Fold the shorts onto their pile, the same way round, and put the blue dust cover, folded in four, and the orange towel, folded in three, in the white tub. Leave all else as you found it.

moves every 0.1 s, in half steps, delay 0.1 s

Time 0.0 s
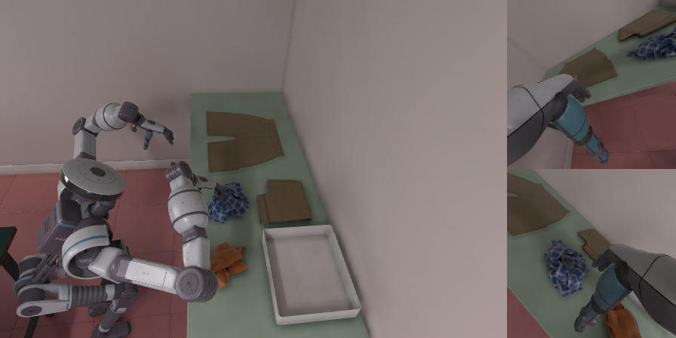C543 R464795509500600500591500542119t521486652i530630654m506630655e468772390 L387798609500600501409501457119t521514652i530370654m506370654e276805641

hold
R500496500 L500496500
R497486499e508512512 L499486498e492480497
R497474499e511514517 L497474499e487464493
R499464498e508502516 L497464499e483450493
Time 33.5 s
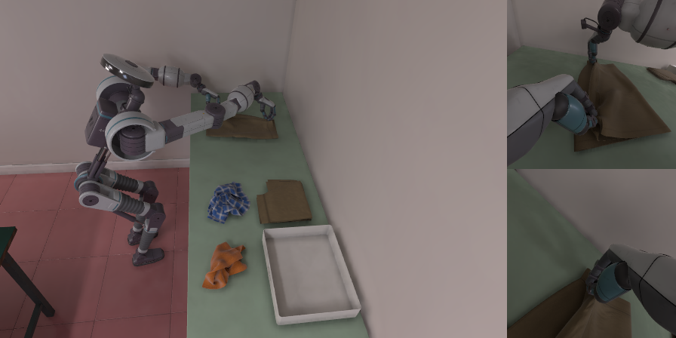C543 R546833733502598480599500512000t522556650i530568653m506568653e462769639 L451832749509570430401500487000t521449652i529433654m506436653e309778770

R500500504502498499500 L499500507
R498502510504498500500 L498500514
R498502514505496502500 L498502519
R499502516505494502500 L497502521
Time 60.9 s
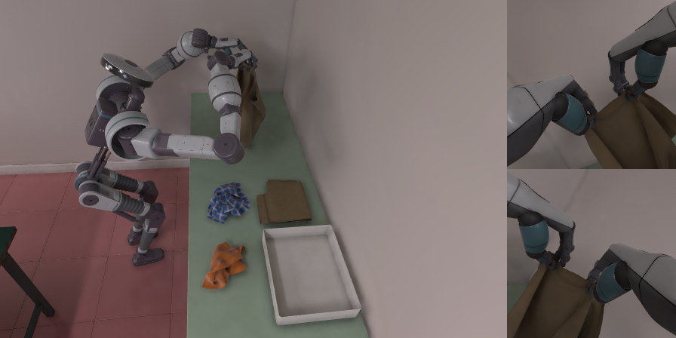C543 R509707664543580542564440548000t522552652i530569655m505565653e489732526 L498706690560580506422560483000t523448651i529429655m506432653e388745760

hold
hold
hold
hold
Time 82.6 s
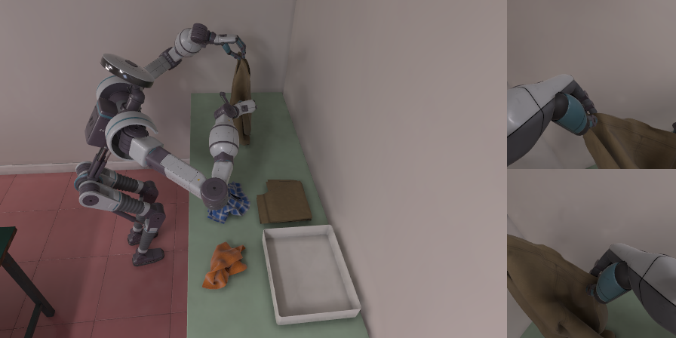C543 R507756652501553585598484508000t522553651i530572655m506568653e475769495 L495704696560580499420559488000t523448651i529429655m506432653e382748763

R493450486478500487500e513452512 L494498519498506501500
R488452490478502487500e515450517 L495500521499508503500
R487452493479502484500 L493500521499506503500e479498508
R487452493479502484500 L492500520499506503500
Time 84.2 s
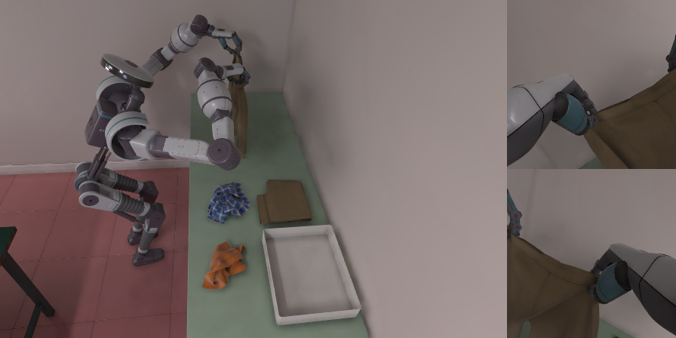C543 R498716643538585536585452523000t522553651i530572655m506568653e484729515 L488707714553584487416553504000t523448651i529429655m506433652e366753769

R489470501487502488500 L493506517
R493480499490502494500i499483493 L496504511499502503500
R496488497494500496500
R501496497
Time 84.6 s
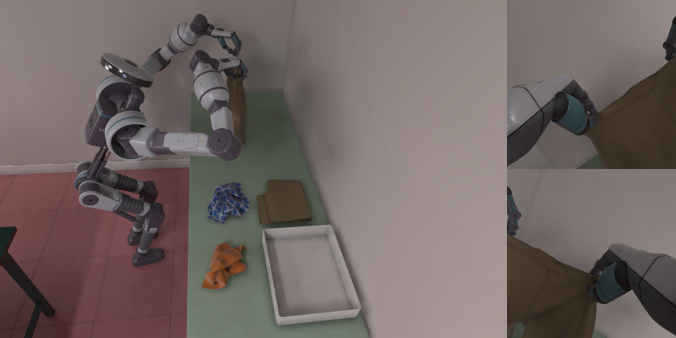C543 R496710643545585527581448527000t522553651i529572655m506568653e484721520 L487709718551585485415552506000t523448651i529429655m506433652e363754770

hold
hold
L499500503
hold
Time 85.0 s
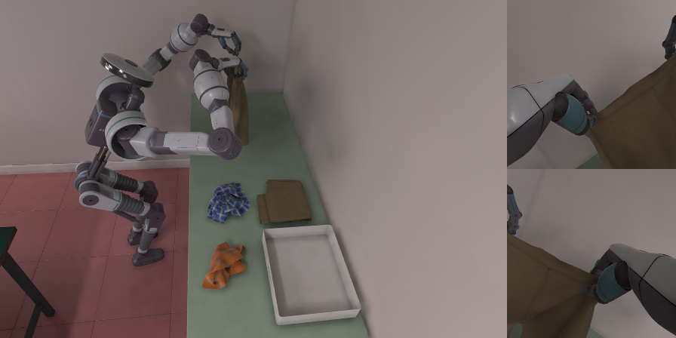C543 R496709643546585526581448528000t522553651i529572655m506568653e484721520 L487709717551585485415552507000t523448651i529429655m506433652e363754770

hold
hold
hold
hold
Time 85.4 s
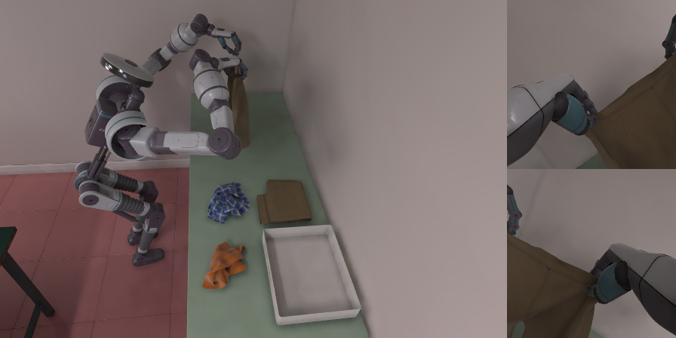C543 R496709643546585526581448528000t522553651i529572655m506568653e484721520 L487709718551585485415552507000t523448651i529429655m506433652e363754770

hold
hold
hold
hold
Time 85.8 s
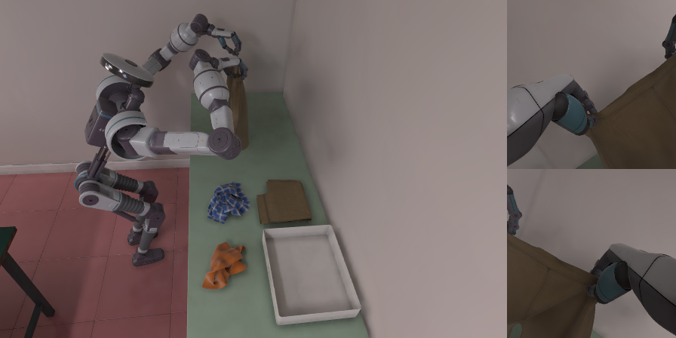C543 R496709643546585526581448528000t522553651i529572655m506568653e484721520 L487709718551585485415552507000t523448651i529429655m506433652e363754770

hold
hold
hold
hold
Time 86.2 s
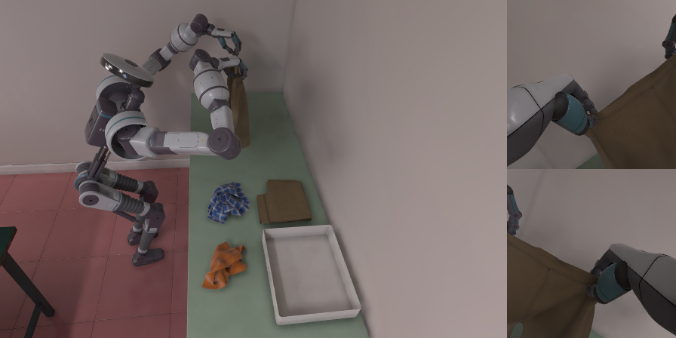C543 R496709643546585526581448528000t522553651i529572655m506568653e484721520 L487709718551585485415552507000t523448651i529429655m506433652e363754770

hold
hold
hold
hold
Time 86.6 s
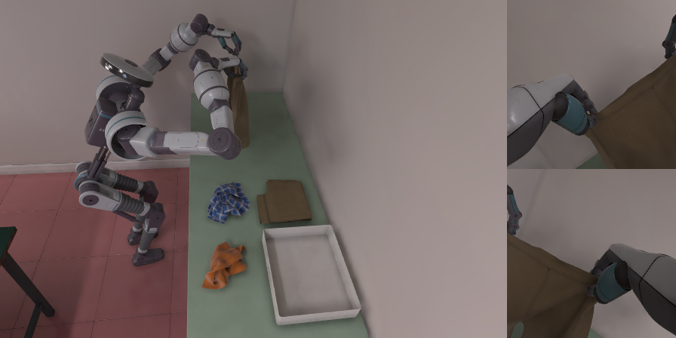C543 R496709643546585526581448528000t522553651i529572655m506568653e484721520 L487709718551585485415552507000t523448651i529429655m506433652e363754770

hold
hold
hold
hold
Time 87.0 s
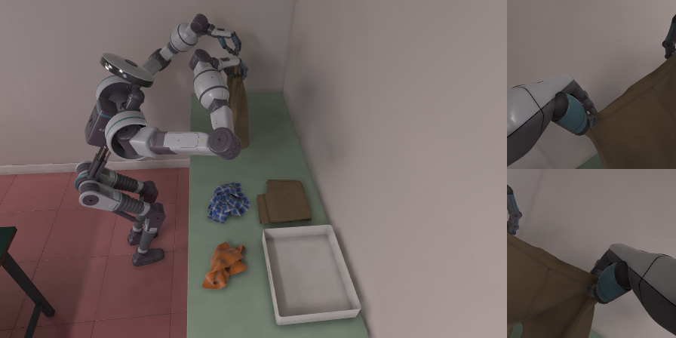C543 R496709643546585526581448528000t522553651i529572655m506568653e484721520 L487709718551585485415552507000t523448651i529429655m506433652e363754770

hold
hold
hold
hold
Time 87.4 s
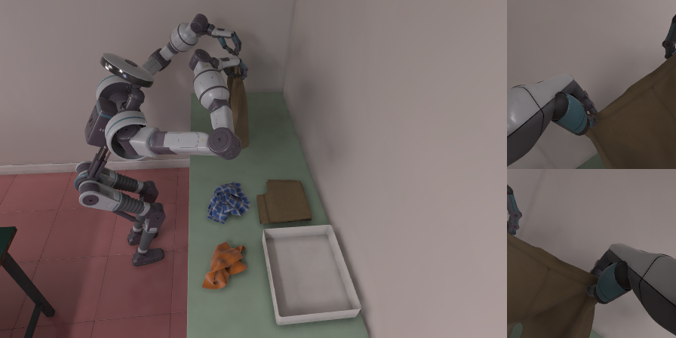C543 R496709643546585526581448528000t522553651i529572655m506568653e484721520 L487709718551585485415552507000t523448651i529429655m506433652e363754770

hold
hold
hold
hold
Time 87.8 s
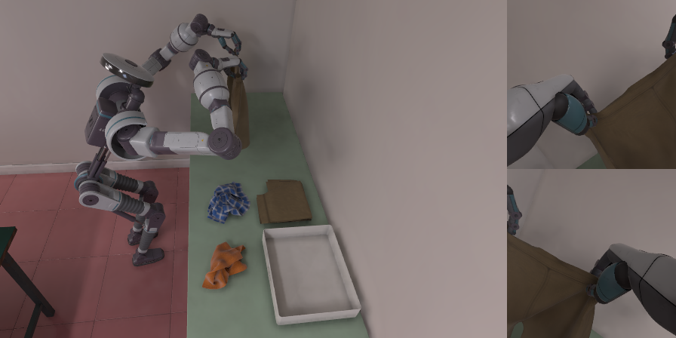C543 R496709643546585526581448528000t522553651i529572655m506568653e484721520 L487709718551585485415552507000t523448651i529429655m506433652e363754770

hold
hold
hold
hold
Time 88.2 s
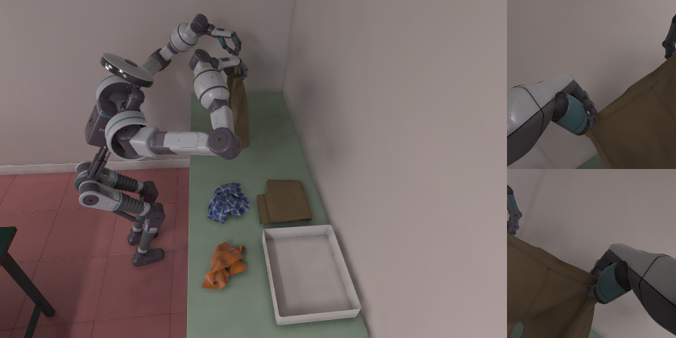C543 R496709643546585526581448528000t522553651i529572655m506568653e484721520 L487709718551585485415552507000t523448651i529429655m506433652e363754770

hold
hold
hold
hold
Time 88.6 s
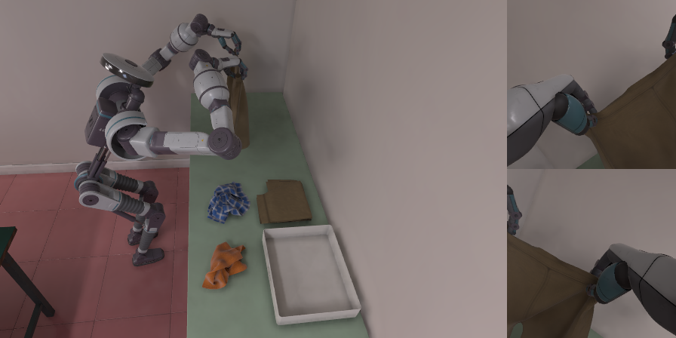C543 R496709643546585526581448528000t522553651i529572655m506568653e484721520 L487709718551585485415552507000t523448651i529429655m506433652e363754770

hold
hold
hold
hold
hold
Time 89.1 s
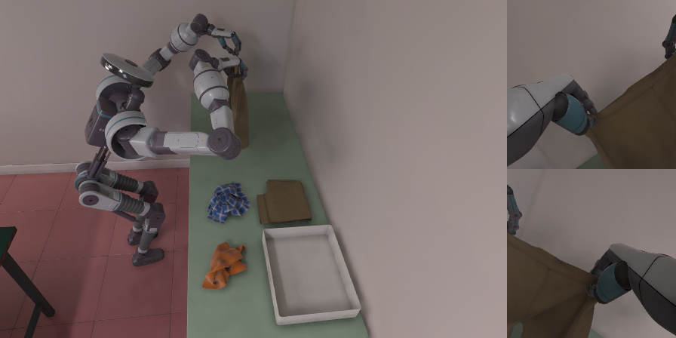C543 R496709643546585526581448528000t522553651i529572655m506568653e484721520 L487709718551585485415552507000t523448651i529429655m506433652e363754770

hold
hold
hold
hold
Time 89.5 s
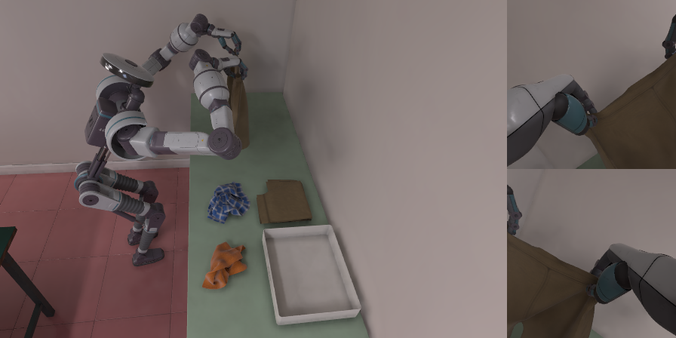C543 R496709643546585526581448528000t522553651i529572655m506568653e484721520 L487709718551585485415552507000t523448651i529429655m506433652e363754770

hold
hold
hold
hold
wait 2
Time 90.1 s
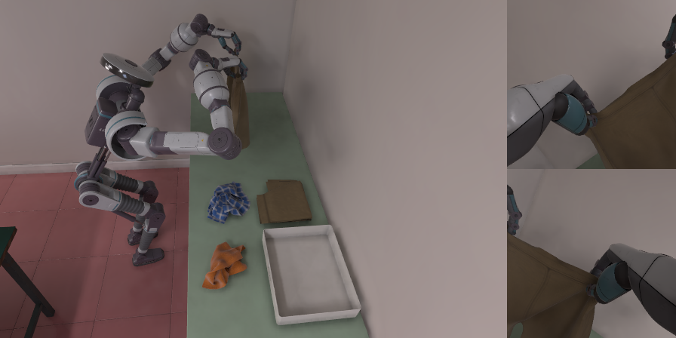C543 R496709643546585526581448528000t522553651i529572655m506568653e484721520 L487709718551585485415552507000t523448651i529429655m506433652e363754770

hold
hold
hold
hold
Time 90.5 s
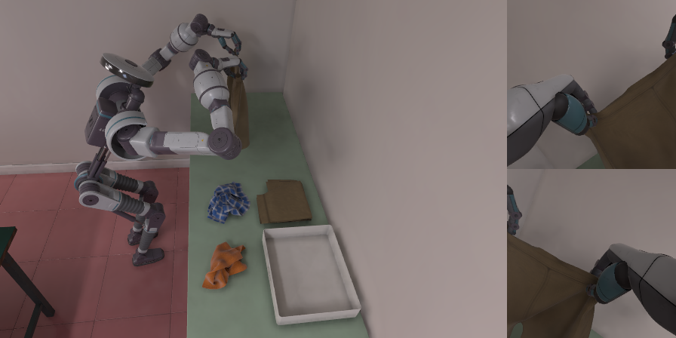C543 R496709643546585526581448528000t522553651i529572655m506568653e484721520 L487709718551585485415552507000t523448651i529429655m506433652e363754770

hold
hold
hold
hold
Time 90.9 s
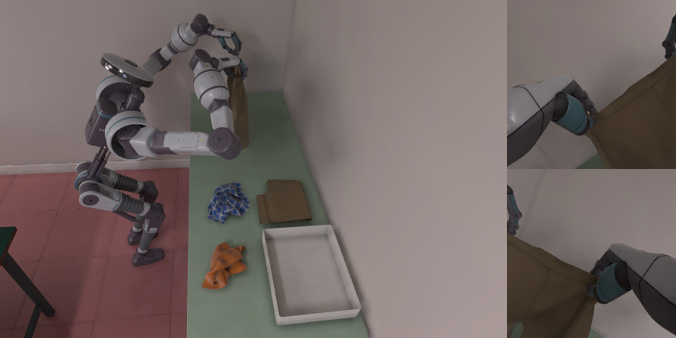C543 R496709643546585526581448528000t522553651i529572655m506568653e484721520 L487709718551585485415552507000t523448651i529429655m506433652e363754770

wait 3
R491498496501500502500 L489498496501500502500
R481498494500500504500 L480498492502500504500
R476498492500500504500 L477498489502498504500
R477498494500502504500 L479498488502498504500
R487498496 L486498494
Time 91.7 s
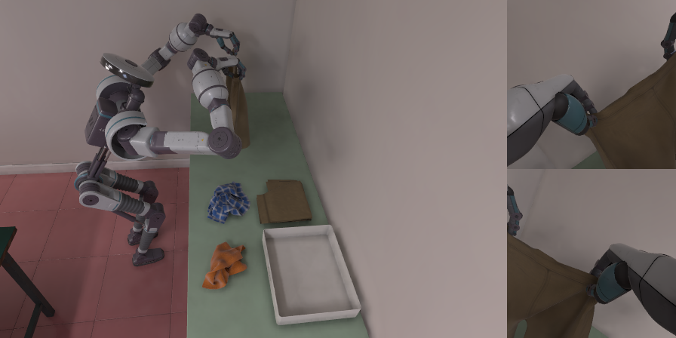C543 R493709643544586526582450528000t522553651i529572655m506568653e484720521 L484709716549586485414551507000t523448651i529429655m506433652e362753770

R496498500501500502500 L495500498501500502500
R500500500
hold
L500498500
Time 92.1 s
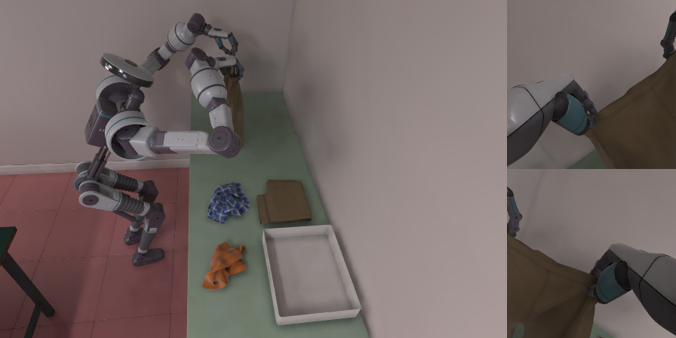C543 R491709642543587526583451527000t522553651i529572655m506568653e484720521 L482709715548586486413549507000t523448651i529429655m506433652e361753771

B495501501
B484503503
B470506505
B458508507
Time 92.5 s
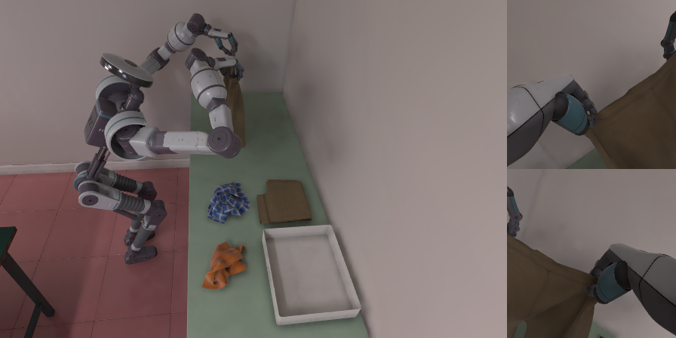C543 R490710642542587526583451528000t522553651i529572655m506568653e482720521 L481710715548587486413549506000t523448651i529429655m506433652e358753770

B448510509
B442512510
B441512510
B443511509
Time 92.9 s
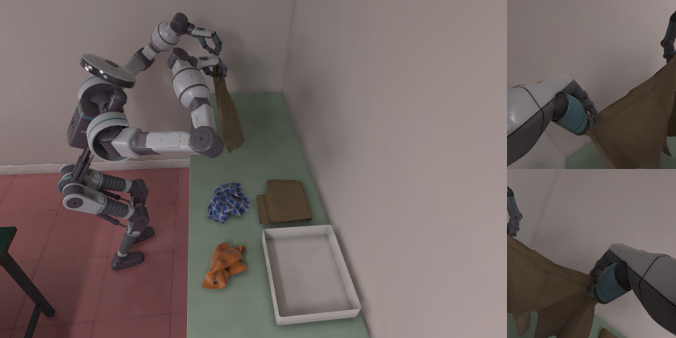C543 R466709641542587527582451530000t522553651i529572655m506568653e463720520 L455709714549587487413549504000t523448651i529429655m506433652e333753766

B449510509
B458508507
B470506505
B484503503
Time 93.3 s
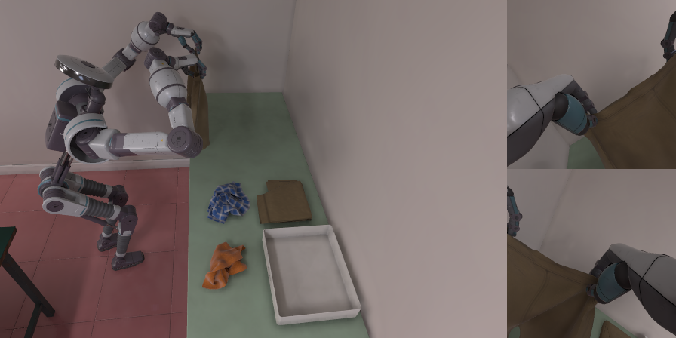C543 R442708639542586528581451532000t522553651i529572655m506568653e443720518 L429708711549586489413550502000t523448651i529429655m506433652e306753760

hold
hold
hold
hold
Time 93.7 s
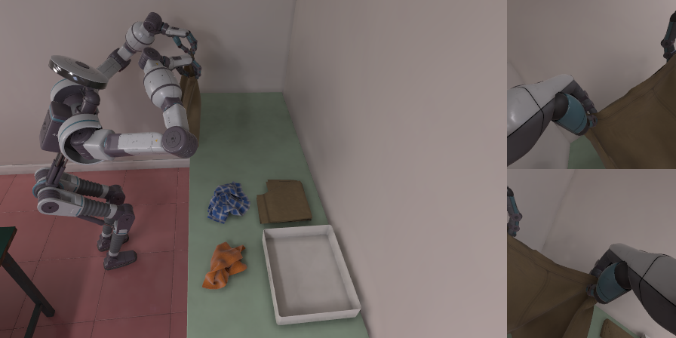C543 R439709639541587529581451532000t522553651i529572655m506567653e439720517 L425709711549586489413550502000t523448651i529429655m506433652e302753759

hold
hold
hold
hold
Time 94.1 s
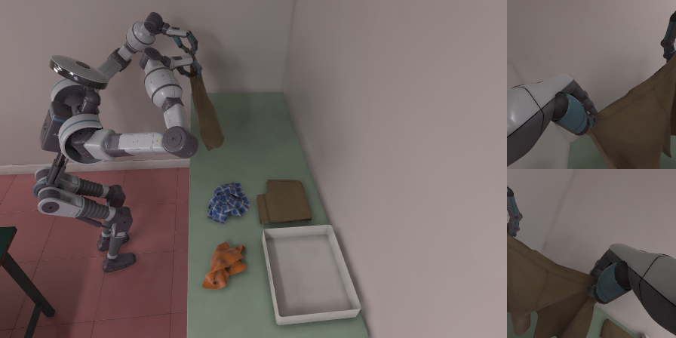C543 R439709639541586529581451532000t522553651i529572655m506568653e439720517 L425709711549586489413550502000t523448651i529429655m506433652e302753759

hold
hold
R485498492499500503500 L487498493499500503500
R472500485498502505500 L477500485498502505500
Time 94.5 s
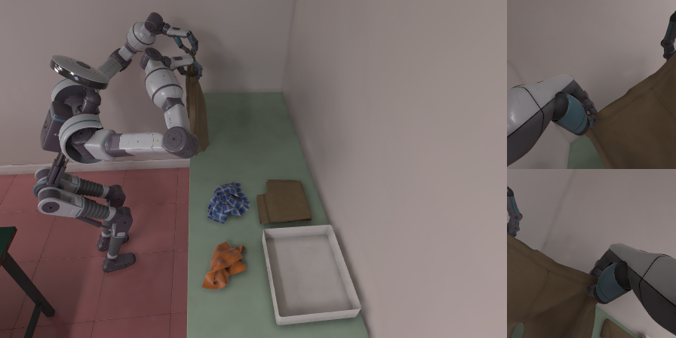C543 R439709639541587529581451532000t522553651i529572655m506567653e439720517 L426709711549587489413549502000t523448651i529429655m506433652e302753759

R460502478499502507500 L467500479499502507500
R448504472498502510500e493482495 L458504474499502512500
R442508469497502513500e482462478 L453508470498504514500
R440510465496504515500e479458477 L451512469496504515500
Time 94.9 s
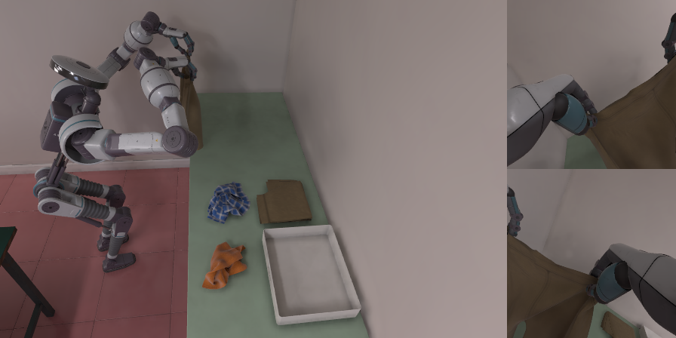C543 R431710635537589527584456532000t522553651i529572655m506567653e438718517 L419710707544589488410545502000t523448651i529429655m506433652e300751759

R445514467497504517500e487476487 L452514471497504517500
R451520473497502517500e492488493 L458518474497504517500
R462524479496502515500e489484487 L470522479497504517500
R471524483496502515500e484478481 L477526485497504517500
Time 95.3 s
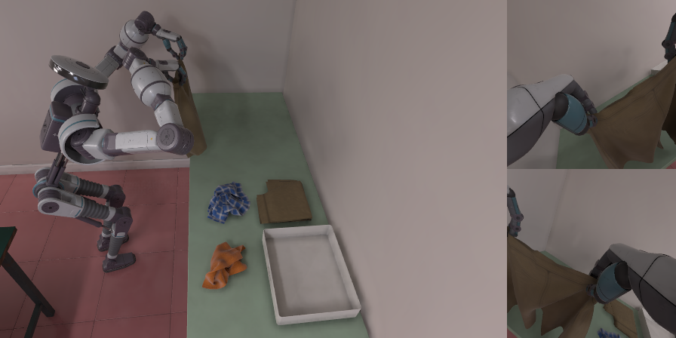C543 R418714628527593526589466530000t522553651i529572655m506567652e435712513 L408713700533593485406534504000t523449651i529429655m506433652e297750760

R479526490496502515500e490488489 L484526490496502515500
R487528493496502515500e499504494 L490528494498502514500
R495538498498502514500e504516496 L495538498498502514500
R499548498497500513500 L498550501499500512500
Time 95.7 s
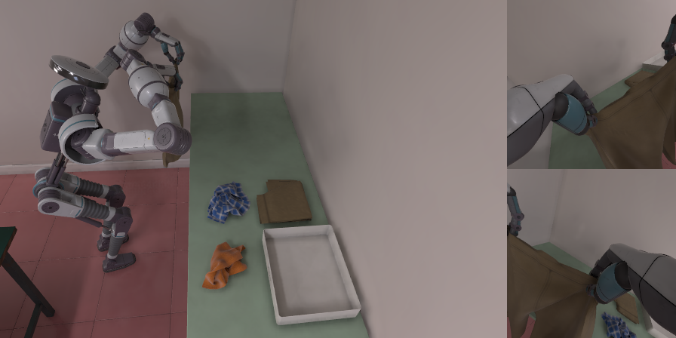C543 R413720625518596523593476529000t522552651i529572655m506567652e434710510 L404719697523596482403524505000t523449651i529429654m506433652e296750760

R500558500498500510500 L500558500499500512500
R498562501498500510500 L498562501499500512500
R497564499499500512500 L498564501498500510500
R499564498499500512500e504532487 L498564501498500510500e481518503
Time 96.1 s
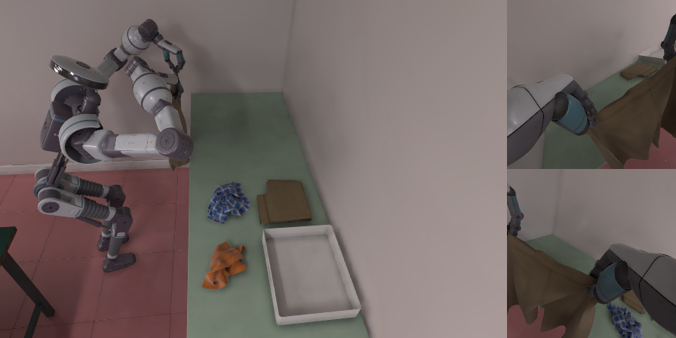C543 R412732625510597522594484529000t522552651i529572655m506567652e436716509 L403732697514597481401515505000t523449651i529429654m506433652e295754760

R502560499499500507500 L502560499500500509500
R504552500498500505500 L504554500
R514548502499500503500 L514550502
R526546503501500497500 L525546505499500498500
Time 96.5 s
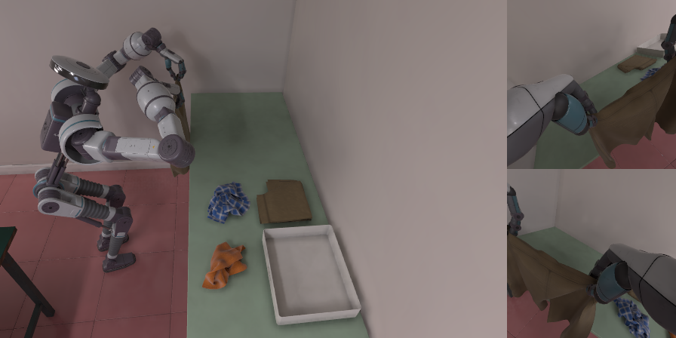C543 R412745625504598521595490529000t522552651i529572655m506567652e437723507 L404745697509598481401510505000t523449651i529429654m506433652e291758760

R538544504 L536544504
R545542504501500497500 L545542504501500497500
R550540506501500497500e497528477 L549540504502500495500
R552538505502500495500 L550540506
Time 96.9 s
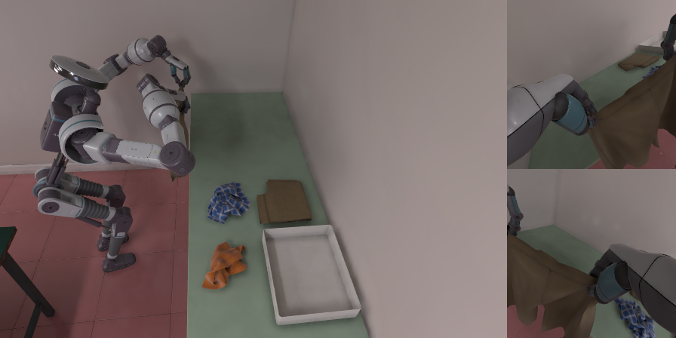C543 R420755626505598521595489529000t522552651i529572655m506567652e437731504 L411755698510598480401511505000t523449651i529429654m506433652e293763760

R547538505502500495500 L547538508502500495500
R543538505502500495500 L543540505
R543538505502500495500 L541538506502500495500
R545536504502500495500 L543538505501500493500
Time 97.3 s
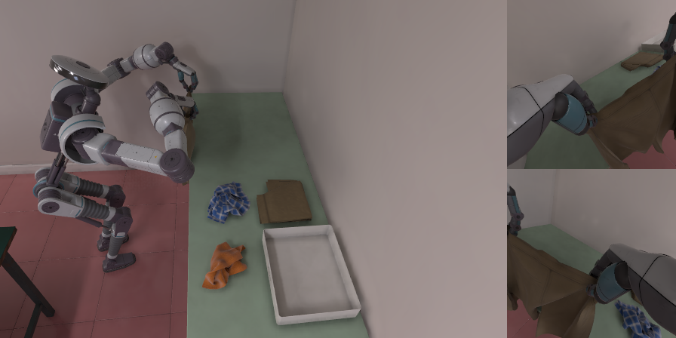C543 R430764627508597521595486529000t522552651i529572655m506567652e437737500 L421763700513597481401514505000t523449651i529429654m506433652e298768758

R545536504502500495500e498538492 L543538505
R546534506502500495500e499534494 L543536505500500496500e517516494
R546534506502500495500e498526492 L546534506501498493500e515514495
R546534506502500495500e496522488 L546534506
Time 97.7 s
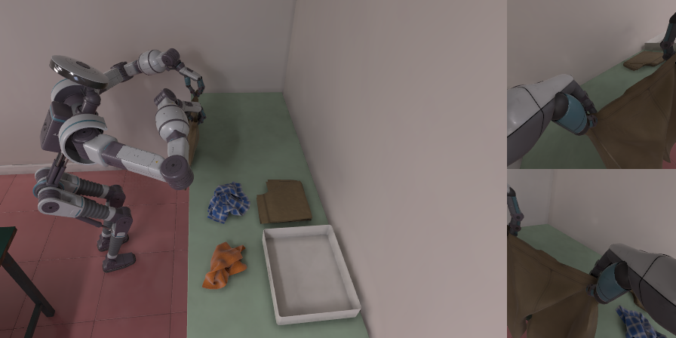C543 R440772628511597522594483529000t522552651i529572655m506567652e437745498 L431772701516597481402517506000t523449651i529429654m506433652e302773757

R547534505502500495500e496524488 L546534506502500495500
R547530505502500495500e496518493 L546532506501500493500
R543530505502500495500e496516493 L543530505
R538524505502500495500 L538526505500500496500
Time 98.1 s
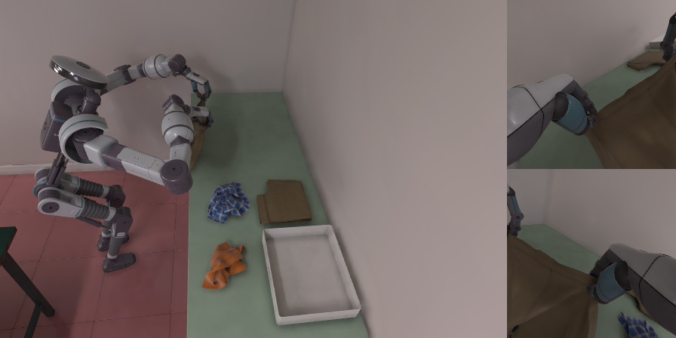C543 R450779630514596522593479529000t522552651i529572655m506567652e436749496 L441779702520596482402521505000t523449651i529429654m506433652e307777755

R530520503 L529518504502500495500
R521514503501500497500 L521514503
R512504501 L510506502
L503502501
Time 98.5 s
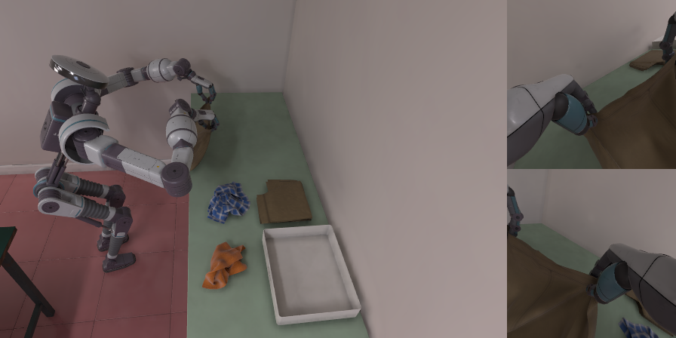C543 R457784631517596523593477529000t522552651i529572655m506567652e436752496 L448784703522596482403523506000t523449651i529429654m506433652e311780753

hold
hold
R500500500
hold
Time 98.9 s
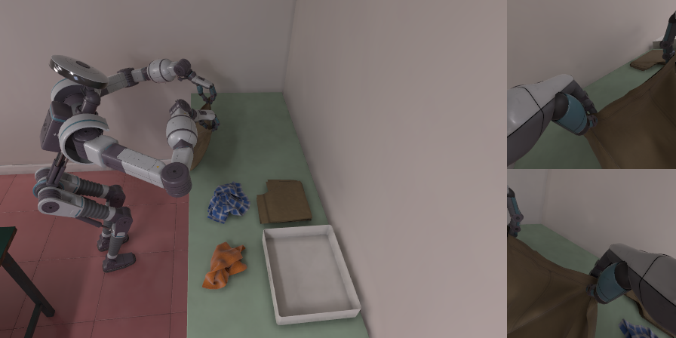C543 R458784631517596523593476529000t522552651i529572655m506567652e436752496 L449784703522596482403524506000t523449651i529429654m506433652e311780753

L501500502
R500500500
hold
hold
